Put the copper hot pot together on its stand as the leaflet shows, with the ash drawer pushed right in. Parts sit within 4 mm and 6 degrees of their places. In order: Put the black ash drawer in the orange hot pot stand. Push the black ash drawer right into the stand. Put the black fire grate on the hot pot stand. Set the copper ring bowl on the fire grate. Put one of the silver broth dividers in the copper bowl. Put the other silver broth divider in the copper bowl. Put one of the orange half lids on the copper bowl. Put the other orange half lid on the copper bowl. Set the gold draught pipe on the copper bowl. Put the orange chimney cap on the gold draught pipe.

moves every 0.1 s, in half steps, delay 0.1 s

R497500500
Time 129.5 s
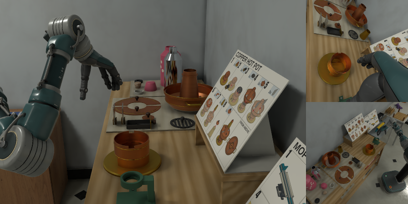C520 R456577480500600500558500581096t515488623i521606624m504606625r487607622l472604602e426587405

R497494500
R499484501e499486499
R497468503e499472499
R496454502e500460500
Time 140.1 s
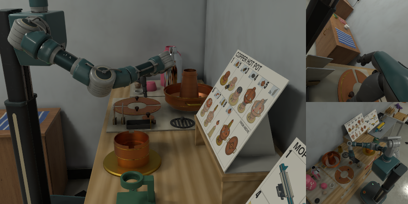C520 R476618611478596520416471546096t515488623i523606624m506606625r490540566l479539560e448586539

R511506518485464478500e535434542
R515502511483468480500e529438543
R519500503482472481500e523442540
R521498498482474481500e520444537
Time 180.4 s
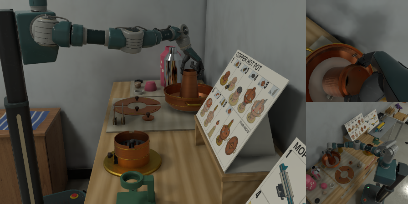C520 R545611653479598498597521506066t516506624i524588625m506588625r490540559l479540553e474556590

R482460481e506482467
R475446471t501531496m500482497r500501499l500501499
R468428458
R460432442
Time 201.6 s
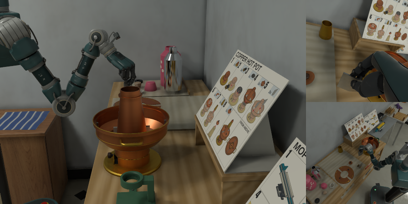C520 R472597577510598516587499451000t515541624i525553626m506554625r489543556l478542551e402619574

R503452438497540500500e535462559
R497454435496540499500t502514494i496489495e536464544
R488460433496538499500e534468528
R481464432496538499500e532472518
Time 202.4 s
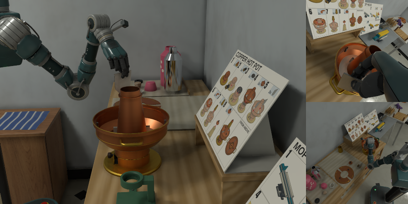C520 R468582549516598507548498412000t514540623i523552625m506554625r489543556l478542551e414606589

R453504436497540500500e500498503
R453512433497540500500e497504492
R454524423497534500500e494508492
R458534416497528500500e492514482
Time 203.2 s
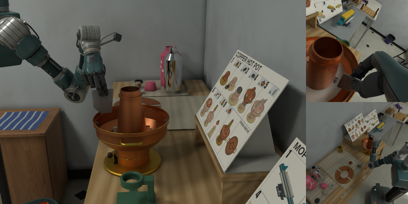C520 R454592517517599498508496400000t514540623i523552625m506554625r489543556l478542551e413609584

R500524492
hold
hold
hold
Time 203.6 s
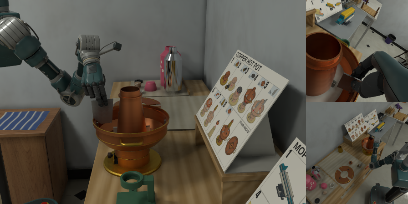C520 R454597513517598497508496400000t514540623i523552625m506554625r489543556l478542551e409612583

R501502499499502501500
R506504497499504501500
R507504495499504501500
R505502494500504503500
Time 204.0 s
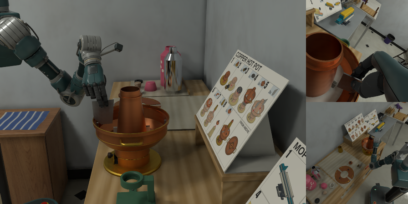C520 R455598512517599496507495400000t514540623i523552625m506554625r489543556l478542551e409612583

R505504494500504503500
R505504494500504500500
R504504496500504500500
R503506497
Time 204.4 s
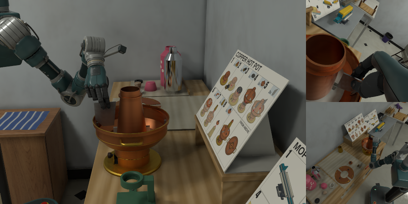C520 R457599511515599496504495400000t514540623i523552625m506554625r489543556l478542551e410611583

R501508499499502501500t504514495i498490496m500492496
R500510497
R499510499500502500500
R497510500
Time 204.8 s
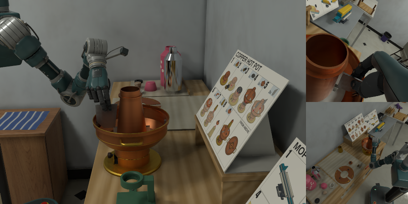C520 R458601510514599495503495400000t515540624i523552626m507554625r489543556l478542551e410612583

R496512502
R497496500
hold
Rt501515495
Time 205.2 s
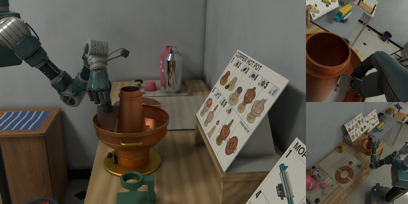C520 R458602510514599496502495400000t516540624i523552626m507553625r489543556l478542551e410612583

hold
R496498502
hold
R494492500
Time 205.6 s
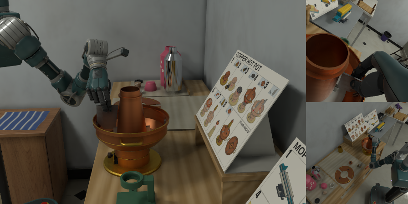C520 R458602510514599496502495400000t516540624i523552626m507553625r489543556l478542551e410611583

R492480500499500499500
R489472501498500496500
R487472502498500496500
R489478501
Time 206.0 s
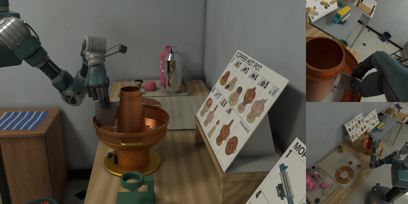C520 R456598510516599495502494400000t516540624i523552626m507554625r489543556l478542551e411611582

R493488502
hold
hold
Rt500514494
R497502500
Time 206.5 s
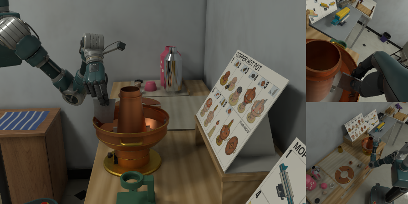C520 R456596510516599494502494400000t516540624i523552626m507553625r489543556l478542551e412610582

R500506500
R501508501501500499500
R501510501500502497500
R501510501500502497500
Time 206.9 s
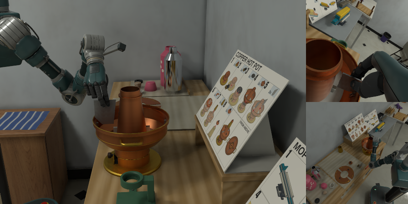C520 R456597510516599495502494400000t515540624i523552625m507553625r489543556l478542551e412610583

R500510500
R499510501
R499510501501500499500
R497510500
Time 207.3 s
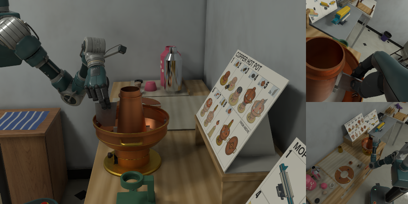C520 R457600510517598495501494400000t515540624i523552625m507553625r489543556l478542551e410611584

R497510500
R497510500
R496512502
R497498500
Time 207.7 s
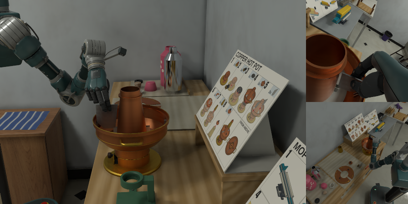C520 R457602511518598495501495400000t516540623i523552626m507553625r489543556l478542551e409612584

R494494500t500514495i498491496
hold
hold
hold
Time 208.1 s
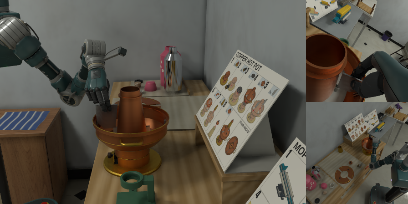C520 R457602510518598495501495400000t515539624i523552625m507553625r489543556l478542551e409612584

hold
R494486500500502500500
R492476500
R492470500499502501500
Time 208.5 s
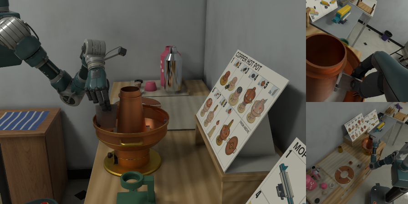C520 R457601511518598495501495400000t515539624i523552625m507553625r489543556l478542551e409611584

R492474500
R493484499
hold
hold
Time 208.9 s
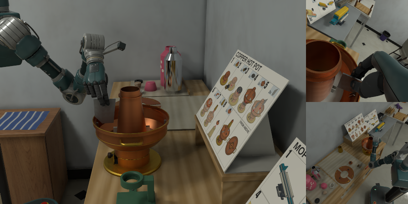C520 R456596510517598495500495400000t515539624i523552625m507553625r489543556l478542551e412610583

hold
R499500501
R499504501501502499500
R501508501i498492497
R501510501
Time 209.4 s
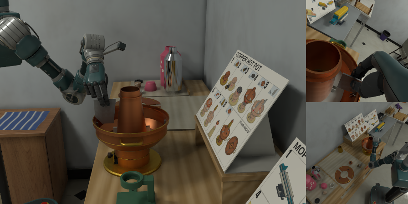C520 R456597510517598495499495400000t515539624i523552625m507553625r489543556l478542551e412610583

R501510501500502500500
R499510501
R499510501
R497510500
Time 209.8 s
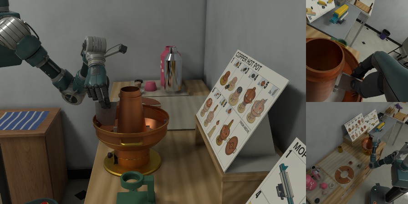C520 R457599511517598495498495400000t515539624i523552626m507553625r489543556l478542551e411610584

R497510500
R497510500
R497510500
R497510500
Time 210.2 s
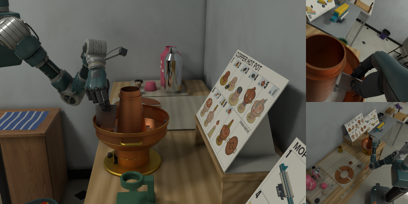C520 R457602510517598495498495400000t515539624i523552626m507553625r489543556l478542551e409611585

R496510502
R496510502
R497510500
R497510500
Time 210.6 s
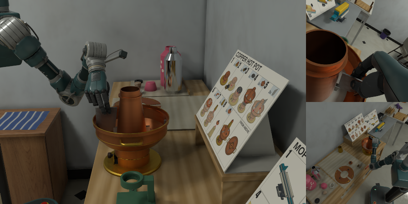C520 R457604511517598495498495400000t515540624i523552626m507553625r489543556l478542551e408612585

R497510500e492508490
R496510502e490512488
R497510500e490510488
R496510502e488508489
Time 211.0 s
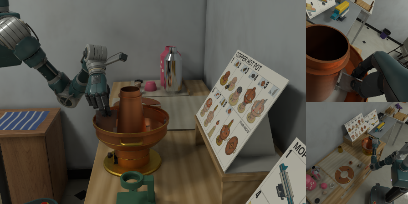C520 R457607510517598495498495400000t515540624i523552626m507553625r489543556l478542551e406614584

R496510502e490508488
R497510500e491508489
R497510500e491508489
R497510500e491508489
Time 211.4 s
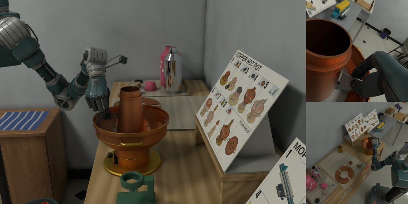C520 R457609510517598495498495400000t515539624i523552626m507553625r489543556l478542551e403616582

R496510502e491508489
R497510500e491508489
R496510499e491506489
Re494504492
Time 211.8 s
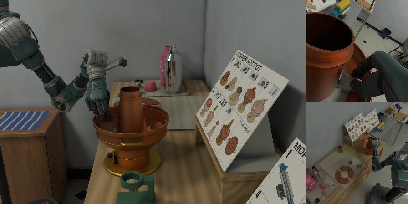C520 R457611511518598495498495400000t515539624i523552625m507553625r489543556l478542551e400618581

R497498500
hold
hold
hold
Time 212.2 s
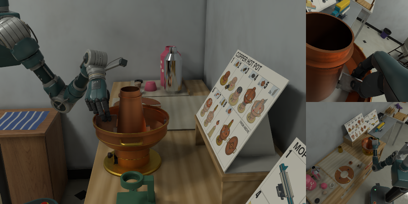C520 R457611511517598495498495400000t515539624i523552625m507553625r489543556l478542551e400618580

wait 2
Rt500509497i499496498m499495498
Rt500502500i500499500m500499500
Rt500499500i500501500m500501500
Rt500499500i500501500m500502500
Rt500498499i500502499m500502499
Rt500498500i500503500m500503500
Rt500492500i500510500m500508500r500498502l500499502
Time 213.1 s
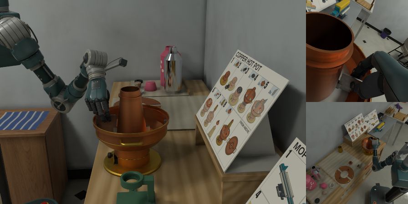C520 R457611510517598495498495400003t515536624i523554625m507555625r489543556l478542551e400618580

Rr500497504l500499503
Rt500496500r500498507l501498506
Rl501500504
R497490500m499501500r500500504l500500502
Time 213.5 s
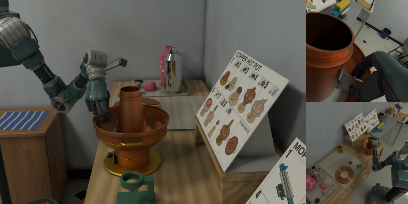C520 R457611510517598495498495400018t515530624i523563625m507563625r490540562l478540555e400618580

R497468500l500500502
R496448507500498500500r500500502
R494438524501490501500r500500502
R494440543501480501500l501500501
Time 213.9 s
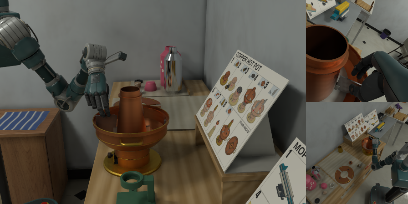C520 R456604511517598495499495400018t515530624i523563625m506563625r490540565l478540558e404616579

R493452556500470503500l501500501
R494470563502462504500
R499482564502460504500l500499501
R502490564500460503500e485506511
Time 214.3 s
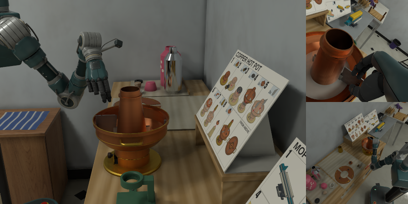C520 R456596523515599500522496402018t515530624i523563625m506564625r490540566l479540559e406614582

R503496565500460503500e479512500
R506502565502462504500e477516490
R509508565499462504500e477518484
R510512563499460504500e475520483
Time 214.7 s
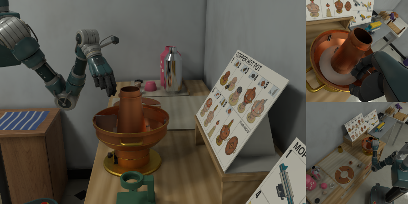C520 R457596537512599503548497412018t515530624i523563625m506563625r490540566l478539559e402616583

R510516563500460503500e475518483
R509518562500462503500e474516481
R507522561500462503500e471518479
R504524561500460503500e471516476
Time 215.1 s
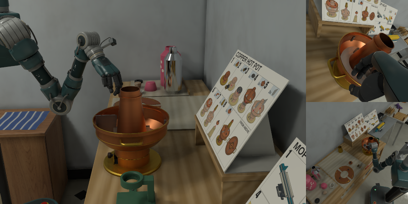C520 R459599550508600504571498429018t515530624i523563625m506563625r490540566l478539559e397620579

R503526559497460503500e470518467
R499528561497460503500e469516475
R494528560499462501500e465512487
R489528560499462501500e464512489
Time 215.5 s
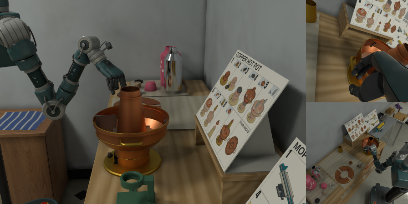C520 R460605563504600504588499453018t515530624i523563625m506564625r490540566l478539559e390624574

R484526559499460501500e469514469
R483526557499460501500e470512467
R481526556497462500500e469510475
R477528558496462502500e473508464
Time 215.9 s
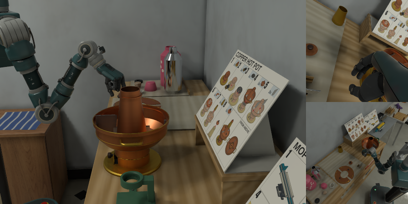C520 R457611575501600503598499479018t515530624i523563625m506564625r490540566l478539559e383626569

R473528562496462502500e480508444
R473526559497468500500e489504438
R476522551500480500500e496502448
R480514536e500500465
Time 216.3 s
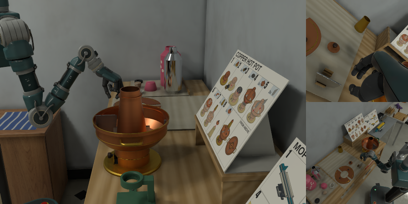C520 R452617587500600500600500503018t515530624i523563625m506564625r490540566l478539559e379628560

R488506519e501498482
Re500500494
hold
hold
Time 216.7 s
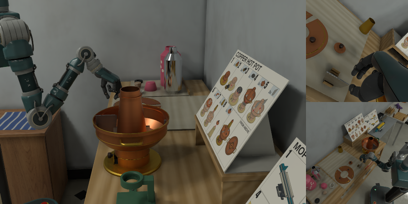C520 R451618591500600500600500505018t515530624i523563625m506564625r490540566l478539559e379627555

Re508498485
Re526490451
R499498499e543480420
R500498497e551472408
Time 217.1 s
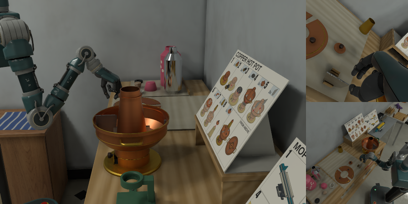C520 R451618591500600501600500505018t515530624i523563625m506563625r490540566l478539559e381627551

Re554464411
R499498501500500500500e555458415
R499498501e554450420
Re556444424
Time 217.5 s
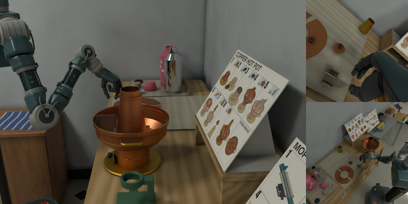C520 R451618591500600500600500505018t515530624i523563625m506563625r490540566l478539559e392620533

Re556438429
R499496501501500499500e555434437
Re552428442
Re551424449
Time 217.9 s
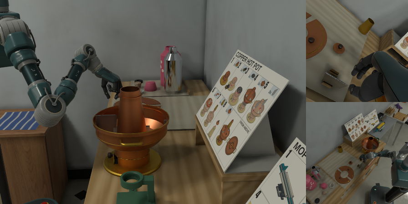C520 R451618591500600501600500505018t515530624i523563625m506564625r490540566l478539559e404607518

R497498500500500500500e549422455
Re546420461
R499498501e542420468
R499498501e538424476
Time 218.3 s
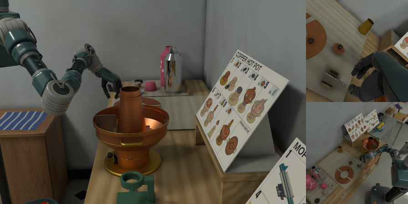C520 R451619591500600500600500505018t515530624i523563625m506564625r490540566l478539559e414592510

Re534428480
Re530432484
R499496501e526436489
Re524442492
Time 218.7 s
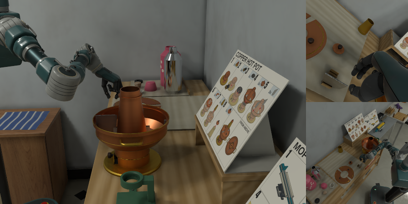C520 R451619591500600500600500505018t515530624i523563625m506564625r490540566l478539559e422578506

Re520446493
Re517450494
Re514456497
R497498500e513458498
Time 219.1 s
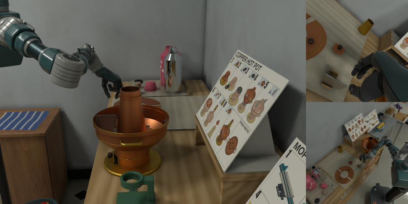C520 R451619591499600500600501505018t515530624i523563625m506564625r490540566l478539559e427567506

Re511460499
R497498500500500497500e511460499
Re507472498
R499498501500500500500
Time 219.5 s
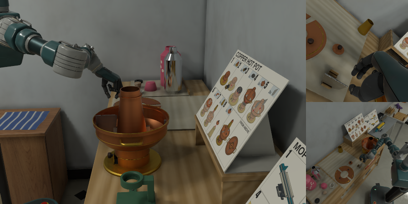C520 R451619591500600500600500505018t515530624i523563625m506563625r490540566l478539559e430559506

hold
hold
hold
R496516513
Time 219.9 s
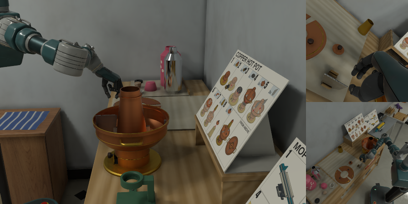C520 R451618591500600500600500505018t515530624i523563625m506564625r490540566l478539559e430558507

R494536524
R493552531499498499500
R494554530
R494548522
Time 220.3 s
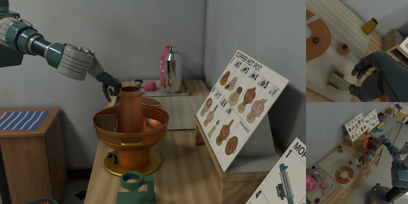C520 R450626595500600500600500506018t515530624i523563625m506564625r490540566l478539559e432562511

R496540513
R497534506
R497530503
R497518500
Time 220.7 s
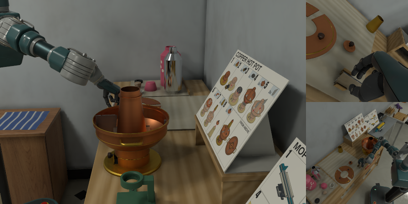C520 R450635598500600500600500506018t515530624i523563625m506564625r490540566l478539559e433568515

hold
hold
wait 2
Rt500502500i500497500m500498500
Rt500504500i500495500m500496500
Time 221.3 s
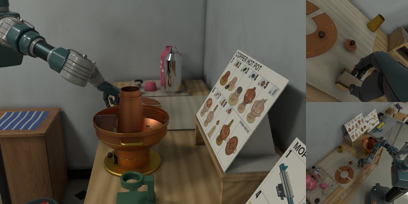C520 R450636598500600500600500506018t515530624i523563625m506563625r490540566l478539559e433569515

Ri500495500m500496500
Rt500503500i500495500m500496500
Rt500503500i500495500m500496500
Rt500503500i500495500m500496500
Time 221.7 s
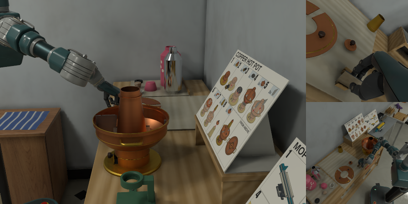C520 R450636598500600500600500506009t515534624i524557626m506559625r490540566l478539559e433569515

Rt500503500i500494500m500496500
Rt500504500m500495500
Ri500498499m500495500
Rt500502499i499496498m500500499
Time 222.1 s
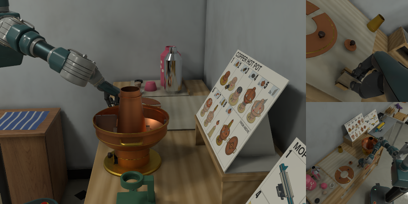C520 R450636598500600500600500506001t515537624i524553626m506553625r490540566l478539559e433569515

Rt501509497i498493498m500498498r500500498l501501498
Rt501515494i498490496m500495496r500500497
R497494500t502516494m500494497l501501497
R497476500i497489496m499494497r500500497
